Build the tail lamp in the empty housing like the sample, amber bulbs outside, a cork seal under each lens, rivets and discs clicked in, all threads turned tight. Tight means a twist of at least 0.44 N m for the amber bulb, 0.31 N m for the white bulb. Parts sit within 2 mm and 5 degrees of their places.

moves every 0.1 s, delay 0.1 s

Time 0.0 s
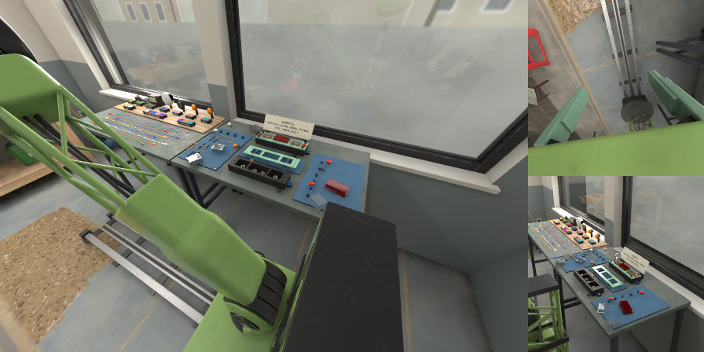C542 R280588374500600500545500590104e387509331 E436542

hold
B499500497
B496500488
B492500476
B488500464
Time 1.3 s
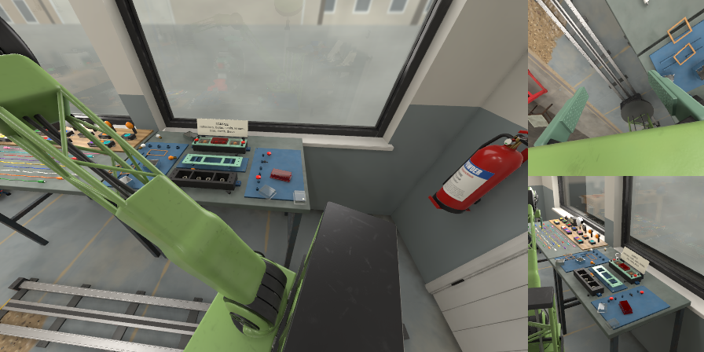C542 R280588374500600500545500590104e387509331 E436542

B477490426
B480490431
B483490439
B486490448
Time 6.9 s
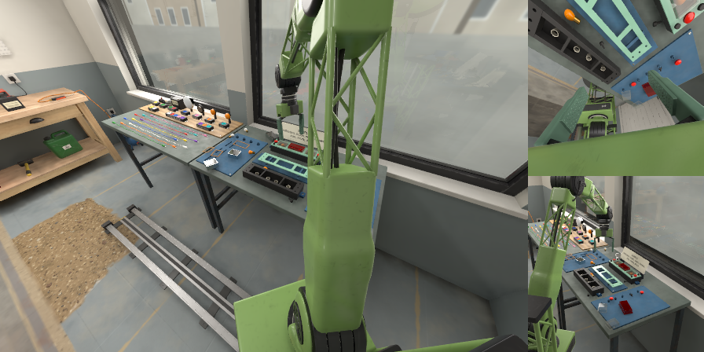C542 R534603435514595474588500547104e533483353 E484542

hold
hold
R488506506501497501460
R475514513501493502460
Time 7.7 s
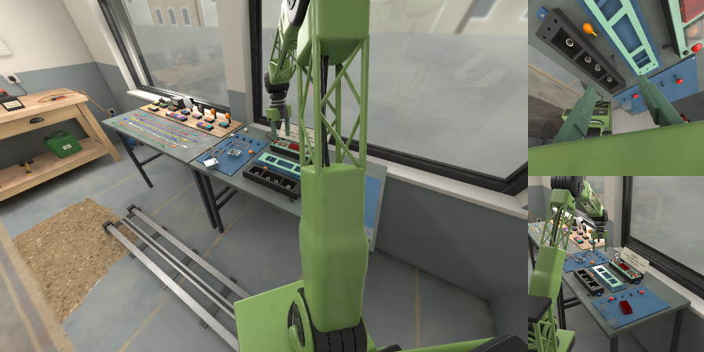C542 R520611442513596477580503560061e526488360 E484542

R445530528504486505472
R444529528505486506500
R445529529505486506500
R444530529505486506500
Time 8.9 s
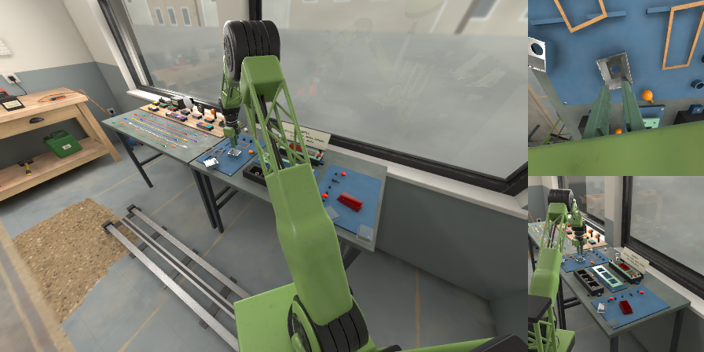C542 R456645475500600499536500593019e492516387 E484542

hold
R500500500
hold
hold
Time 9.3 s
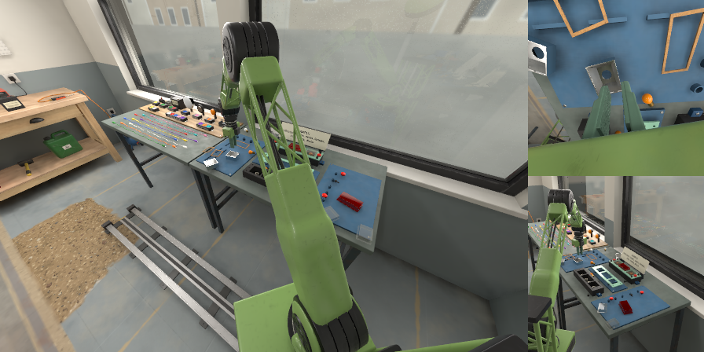C542 R456646475500600500536500593019e492516387 E484542

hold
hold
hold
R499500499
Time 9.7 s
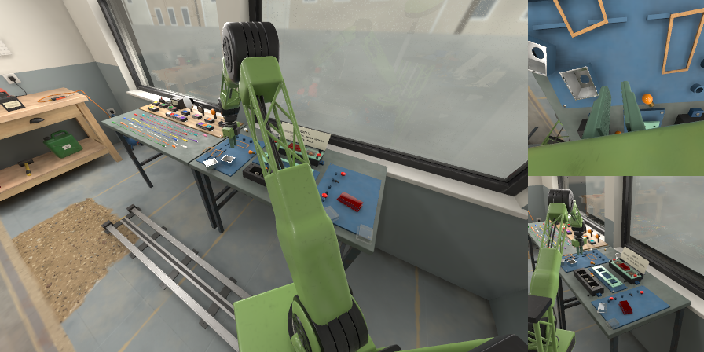C542 R456646475500600500536500593019e492516387 E484542

R495500490
R490500478500501500500
R485499466500502500500
R483500461500503500500
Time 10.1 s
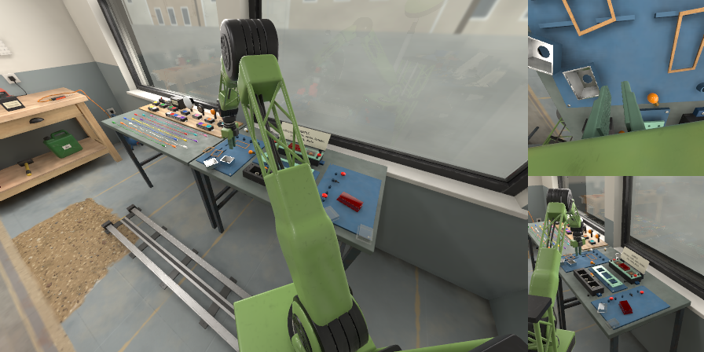C542 R453646469500600500537500593019e490512383 E484542

R486500469
R491500480
R496500491
hold
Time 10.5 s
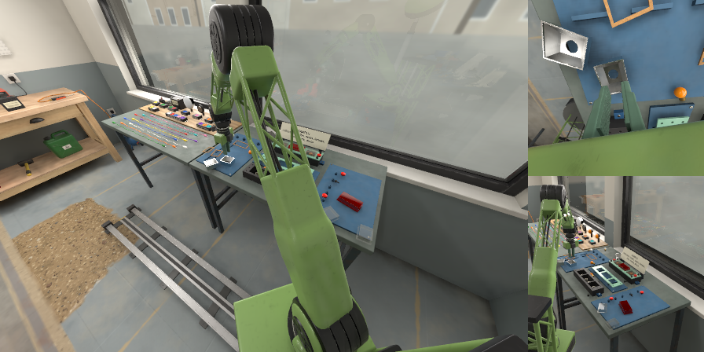C542 R448646457500600500539500592019e487508377 E484542

hold
hold
R500508500
R500517500
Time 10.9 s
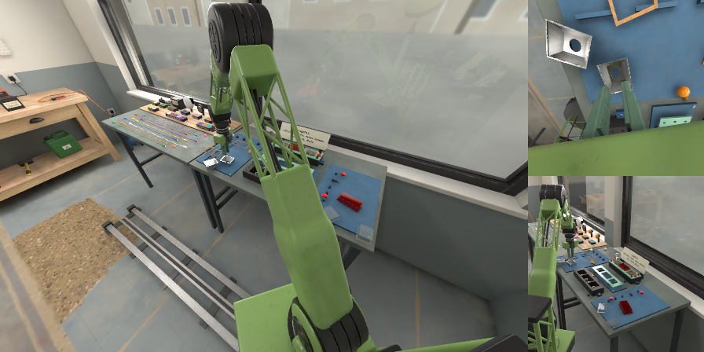C542 R447646457500600500539500592019e487509377 E484542

R499523501
R500522500
R500519500
R500514500
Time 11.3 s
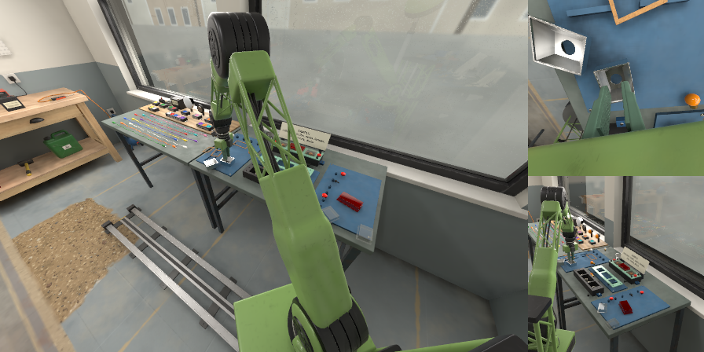C542 R447654457500600500539500592019e485512381 E484542

R500507500
R500502500500500500512
hold
hold
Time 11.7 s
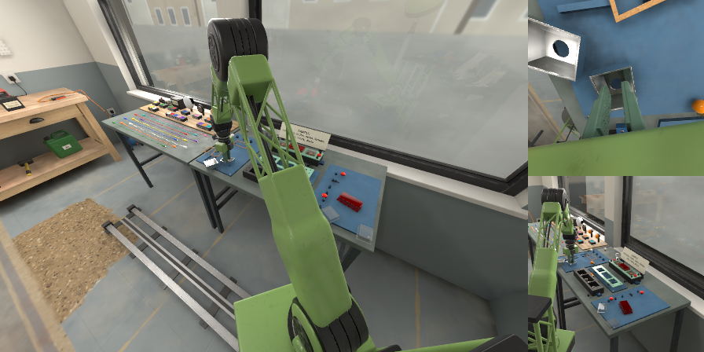C542 R447658457500600500539500592022e485514382 E484542

hold
hold
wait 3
R503489498
R509478494500501500500
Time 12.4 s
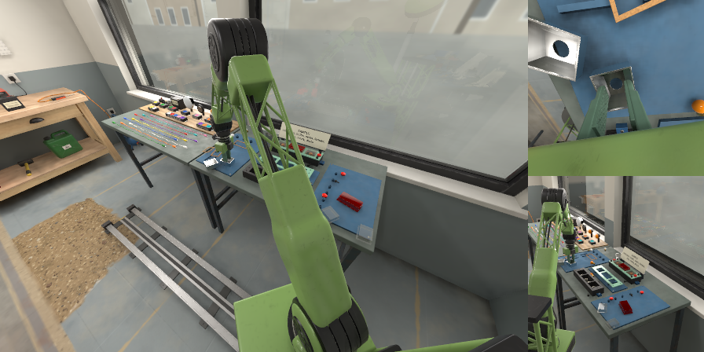C542 R448657456500600500539500592027e485513381 E484542

R526475483499502502500
R543481473497503504500
R552482468497504504500
R552482468497505504500
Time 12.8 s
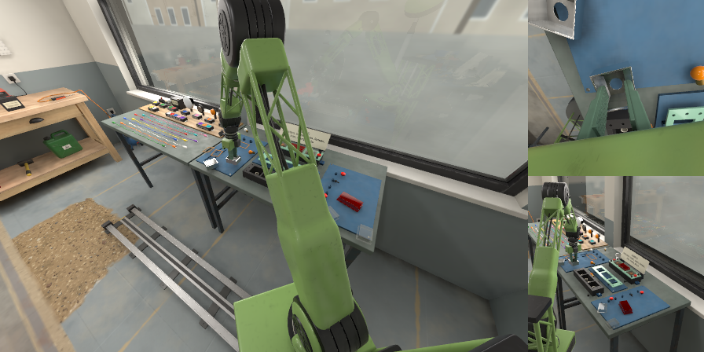C542 R463647447495600497543504590027e497502373 E484542

R552483468497505504500
R552484469498506504500
R546491471499506504500
R539500476499505503500
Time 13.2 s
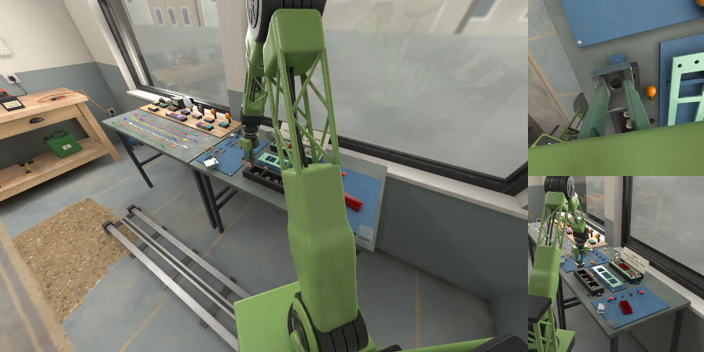C542 R483641435489599496549509586027e510493365 E484542

R523510486
R508514495
R500511500500500500500
hold
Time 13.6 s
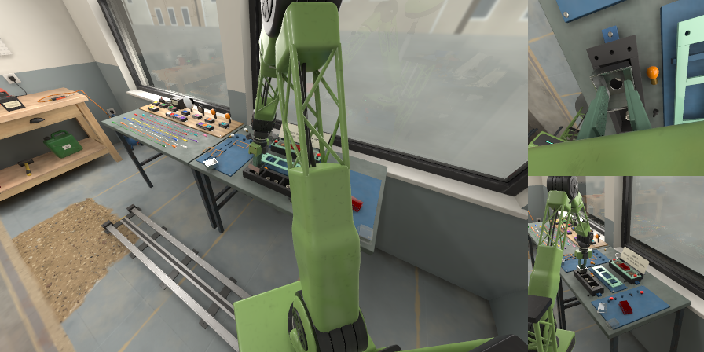C542 R491645430487599496552511585027e517491363 E484542

hold
hold
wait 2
R500502500
R500504500
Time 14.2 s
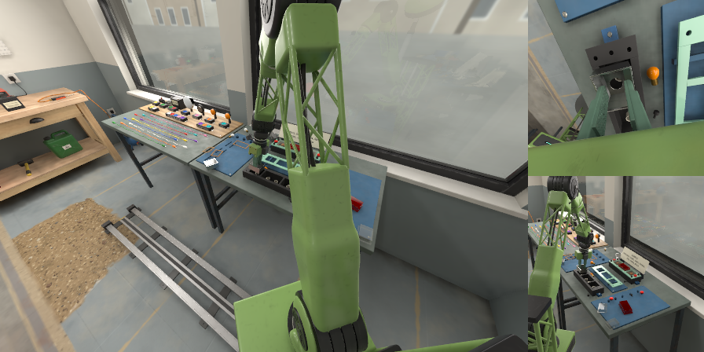C542 R491646430487599496552511585027e516491364 E484542

R500505500499500500500
R500506500
R500506500
R501503500
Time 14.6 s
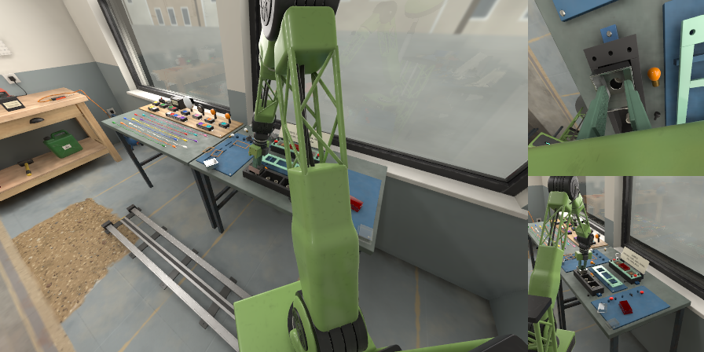C542 R491648430487599495552511585027e516493366 E484542

R503500501
R503500501501500499500
R502502500501500496500
R501503499502500494500
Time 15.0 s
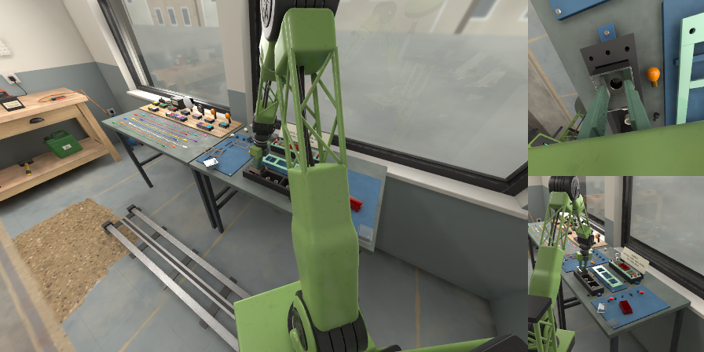C542 R492649430488599496552510585027e515493366 E484542

R500503500502500493500
R500502500502500493500
R499502500502500494500
R499503500
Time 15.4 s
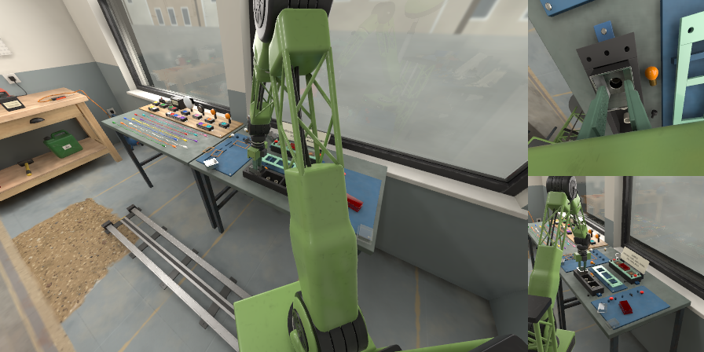C542 R492650430498600499553502585027e512493366 E484542

R499504499
R500505500
R499505500
R500506500
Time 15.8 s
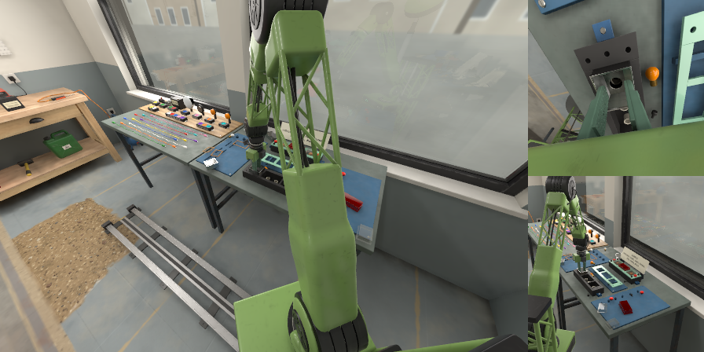C542 R491651430499600499553501585027e511494367 E484542

R500506500
R500506500
R500506500
R500506500
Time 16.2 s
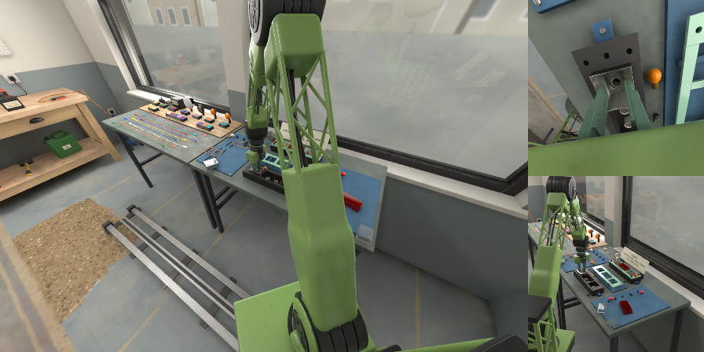C542 R491654430499600499553501585027e510495369 E484542

R500505500
R500505500
R500505500
R500506500
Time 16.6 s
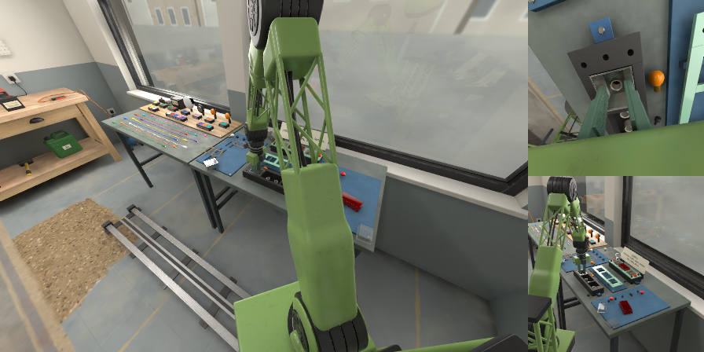C542 R491657430499600499553501585027e510496370 E484542

R500505500
R500503500
hold
R500501500500500500492
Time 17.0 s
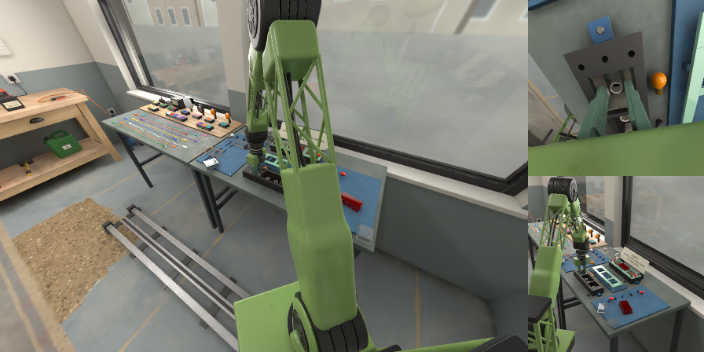C542 R491658430499600499553501585027e509497371 E484542

hold
hold
R500500500500500500503
hold
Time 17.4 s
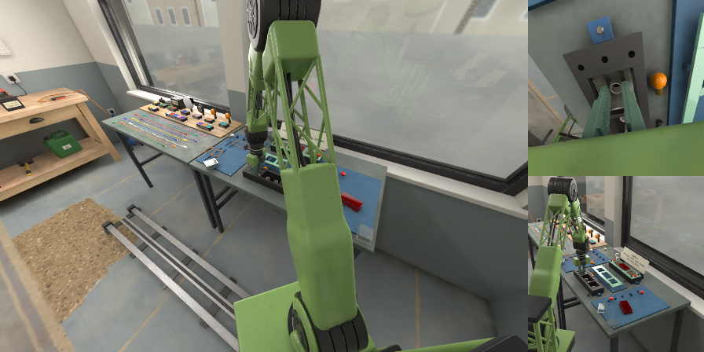C542 R491659430499600499553501585019e509497371 E484542

hold
hold
hold
R498489501500499500500
R491480502500496500497
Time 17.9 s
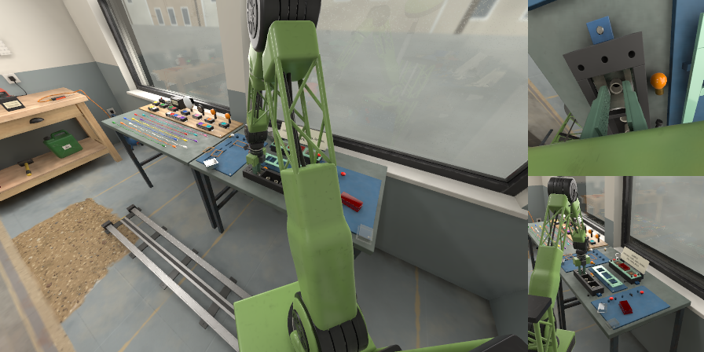C542 R491657430500600499552501585022e509497370 E484542

R472481508500486500500
R452490515500475500500
R441494518499470499500
R441493517500470500500
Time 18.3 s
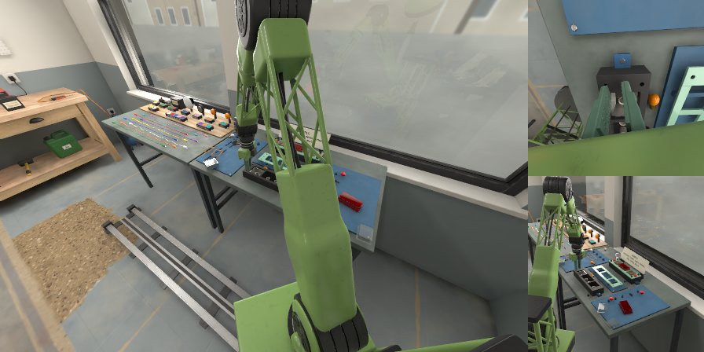C542 R477652434500600499529501596019e504496368 E484542

R441494517500471501500
R441494517500471501500
R440494518500472500500
R442494518501472501500
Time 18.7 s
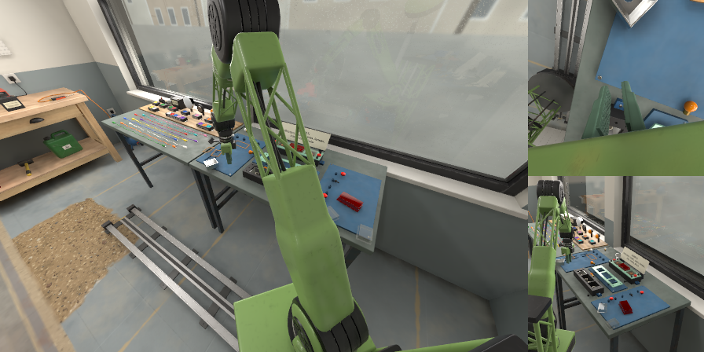C542 R448648443501600499480502598019e486504371 E484542

R445494517501474501500
R452495515501477501500
R464497511501484501500
R478498507501490501500
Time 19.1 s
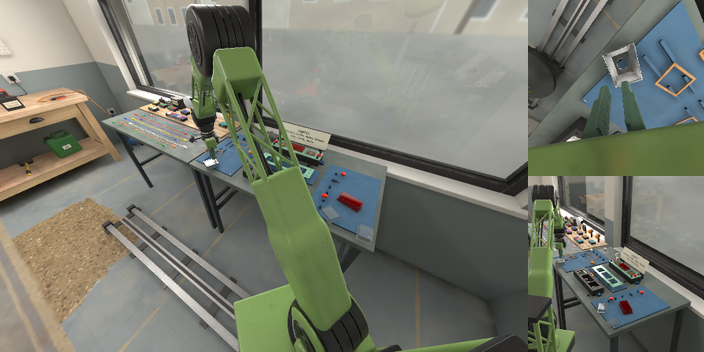C542 R429646449501600500451501587019e477509372 E484542

R489498503
R497500501500498500500
hold
hold
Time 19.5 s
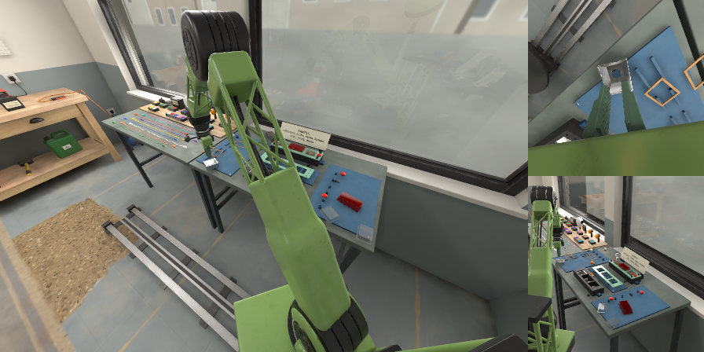C542 R425646450500600500445500583019e474512373 E484542

R501509500
R501517500
R500523500500501500500
R500522500
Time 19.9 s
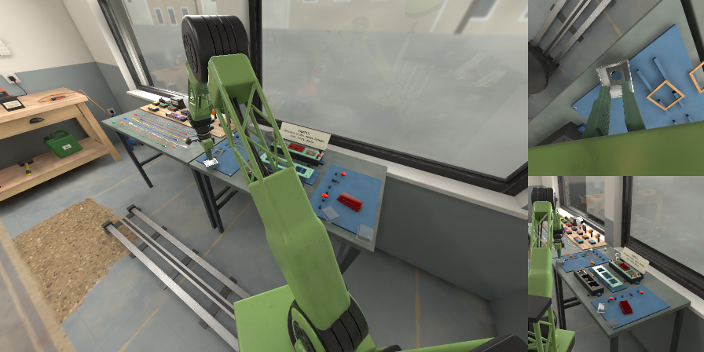C542 R425651450500600500445500584019e473513374 E484542

R500518500
R500514501
R500507500
R500502500500500500512
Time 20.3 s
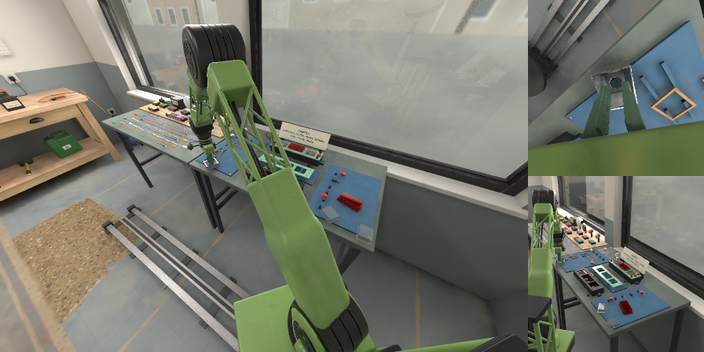C542 R425658450500600500446500584019e471517378 E484542

hold
hold
hold
hold
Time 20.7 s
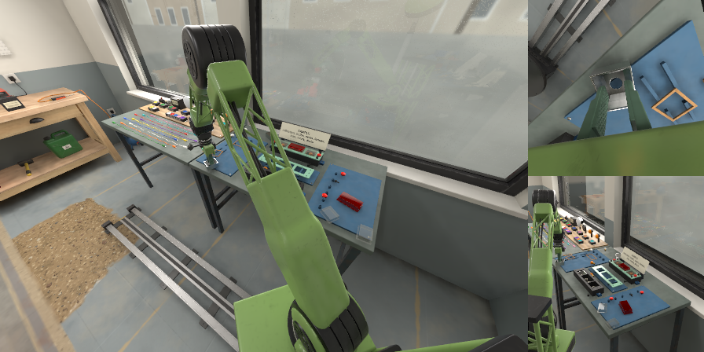C542 R425658450500600500446500584027e471517378 E484542

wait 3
R500488500
R502475499
R510465496500502501500
R521467492499505501500
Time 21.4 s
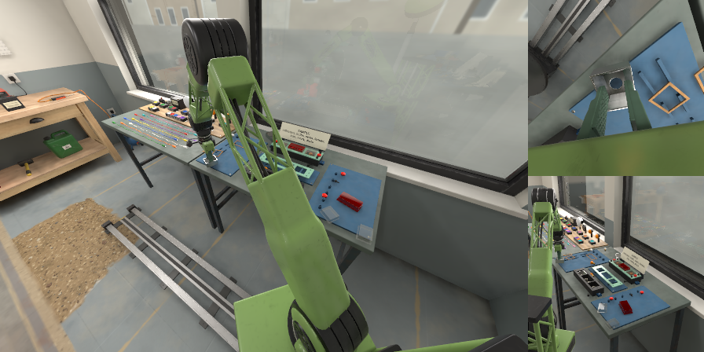C542 R426651450500600500446500584027e473514376 E484542

R538477484497509501500
R551490477496512501500
R558498475496515501500
R559499473496516501500
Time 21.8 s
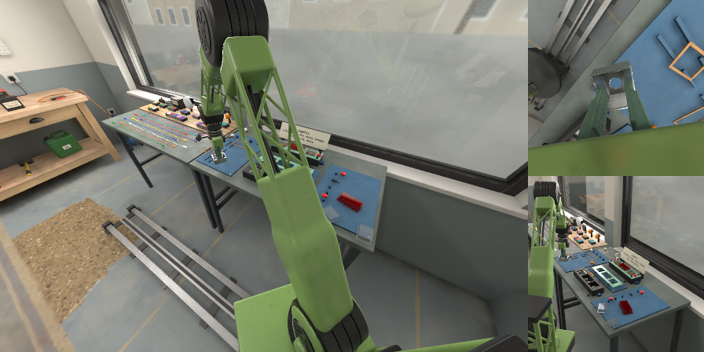C542 R446643441498600496462503592027e488501368 E484542

R559499474497516501500
R559499474497516501500
R559499474497517500500
R559500475497517500500
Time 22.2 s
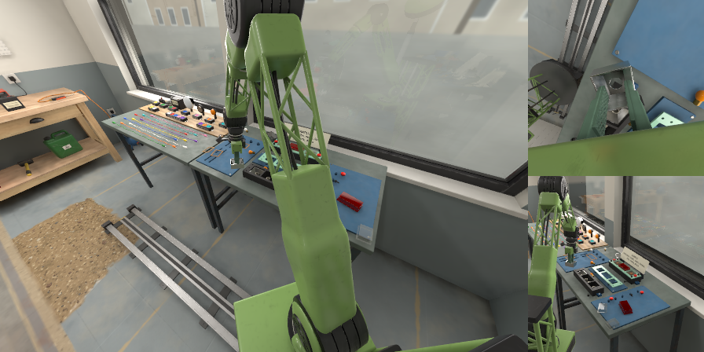C542 R469643431494600493482506598027e500495364 E484542

R559500475497518501500
R559500475498519501500
R559499475498519500500
R558499475498520500500
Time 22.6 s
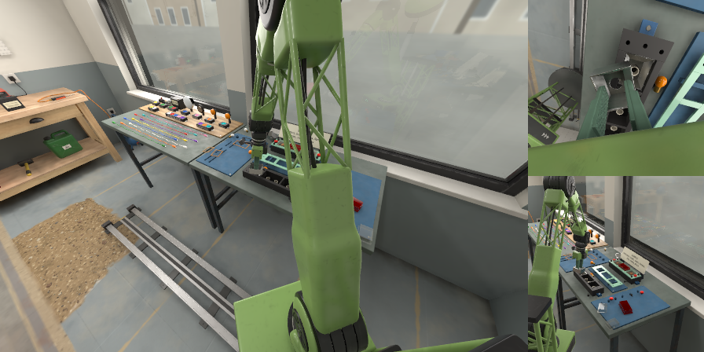C542 R497643418491599492513509599027e519486357 E484542

R559499476499520500500
R559500476499520500500
R556500477499520500500
R549501480500518500500
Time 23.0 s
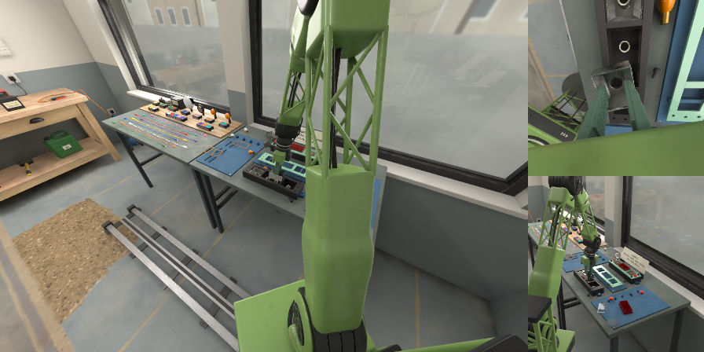C542 R519642409488599494539511592027e531483352 E484542

R531506487500512500500
R514511495500506500500
R504510500
R501503499
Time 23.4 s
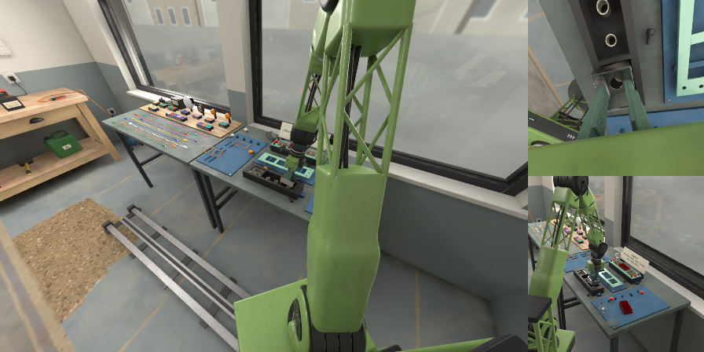C542 R531646405486599496552511584027e540482351 E484542

hold
hold
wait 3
R499500501
hold
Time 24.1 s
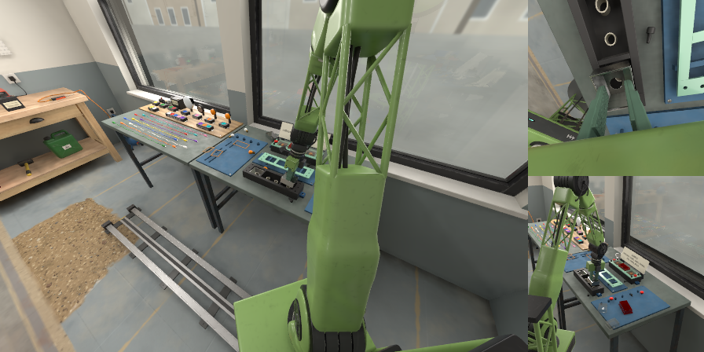C542 R531646405486599496552511585027e539482351 E484542

hold
hold
R501501500
R501503500499500500500
R501505500
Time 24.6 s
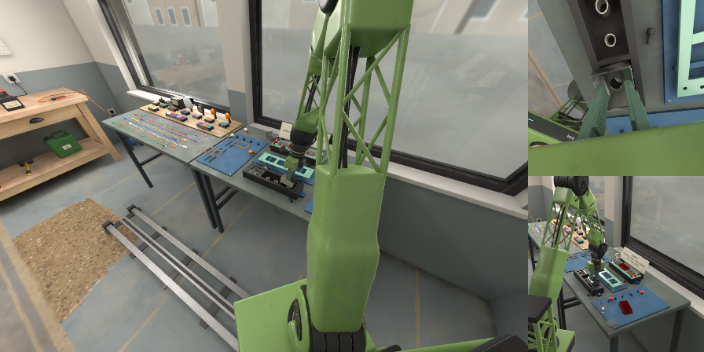C542 R531646405486599496552511585027e539482352 E484542

R500506500
R500505500
R501503501
R503501501500500499500
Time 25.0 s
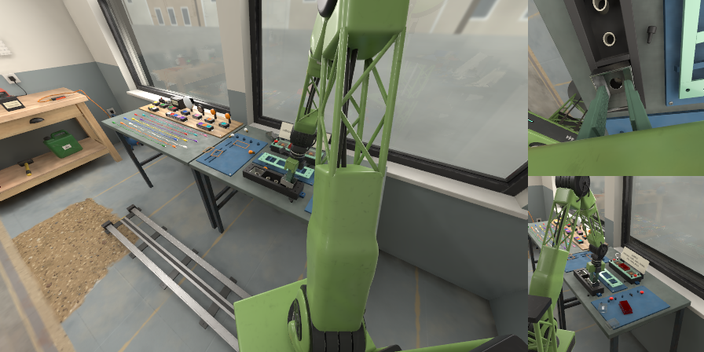C542 R531648405486599495552511585027e540484354 E484542

R503500501501500497500
R501501500502500495500
R500502500502500493500
R500503500502500493500
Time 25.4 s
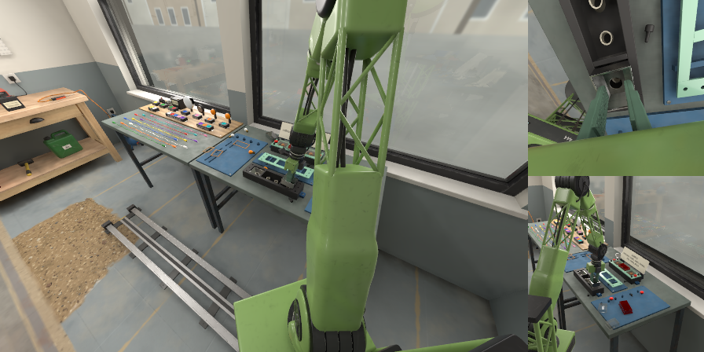C542 R532649405490599496553508585027e538483354 E484542

R500503500502500494500
R499503500502500495500
R499504500
R499504500
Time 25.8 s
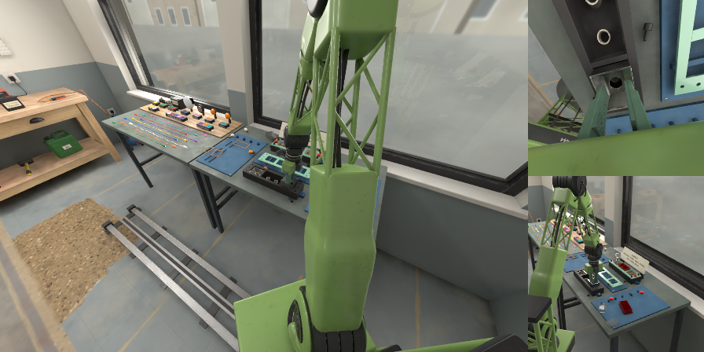C542 R532650405500600499553501585027e535483354 E484542

R499505500
R499505499
R500505500
R500505500
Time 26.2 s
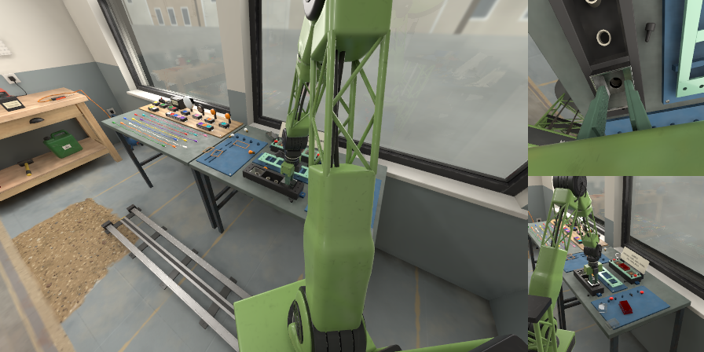C542 R531653405500600500553500585027e534485356 E484542

R500506500
R500506500
R500506500
R500506500
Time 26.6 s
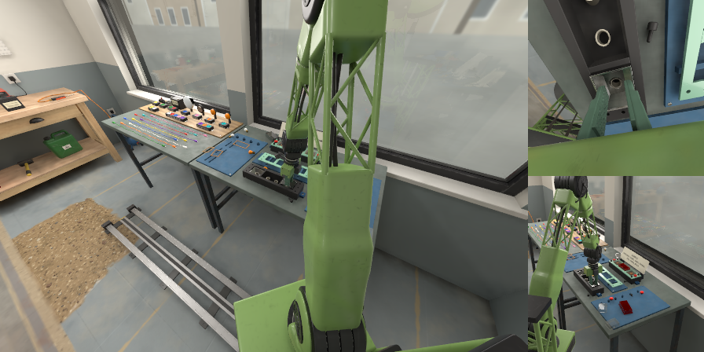C542 R531655405500600500553500585027e534486358 E484542

R500506500
R500505500
R500505500
R500504500
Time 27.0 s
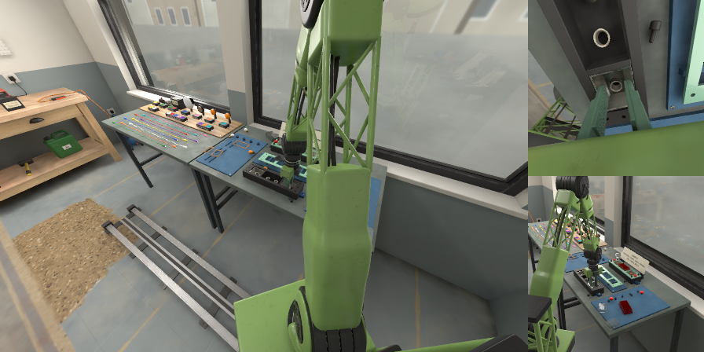C542 R531658405500600500553500585027e534488361 E484542

R500503500
hold
hold
R500500500500500500492
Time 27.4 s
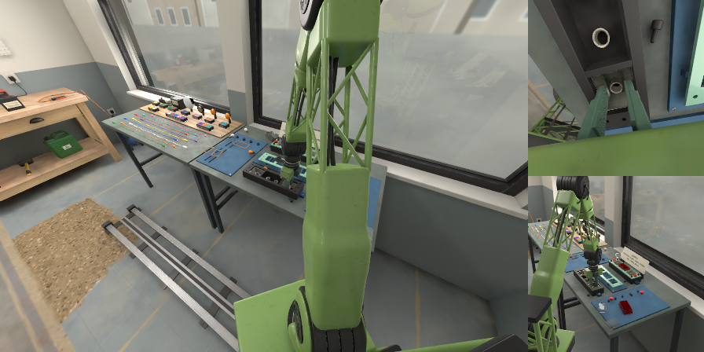C542 R531658405500600500553500585028e534488362 E484542

hold
hold
R500500500500500500503
hold
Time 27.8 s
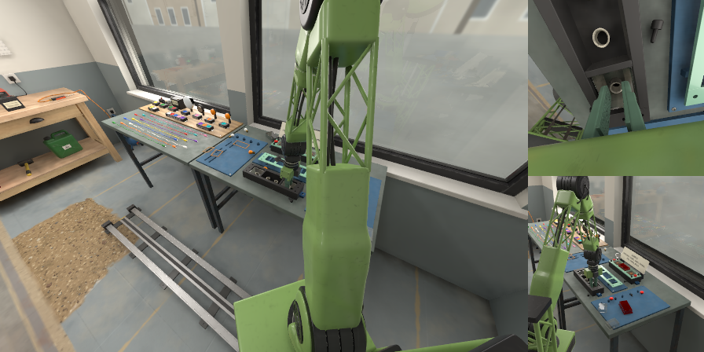C542 R531658405500600500553500585019e534488362 E484542

hold
hold
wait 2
R500489505
R499480513499502500497
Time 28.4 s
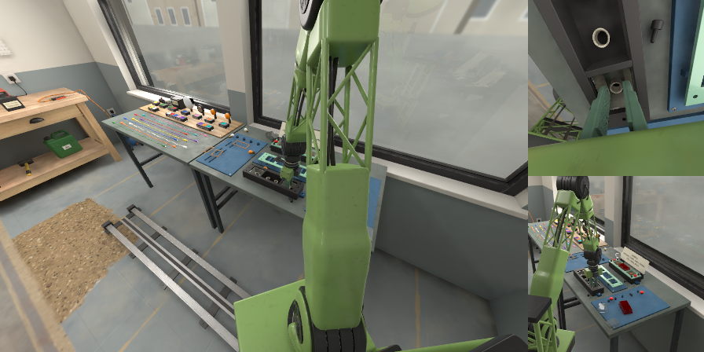C542 R531658405500600500553500585022e534488362 E484542

R496481533499504500500
R493490555499506500500
R492495565499508500500
R492494565499508500500
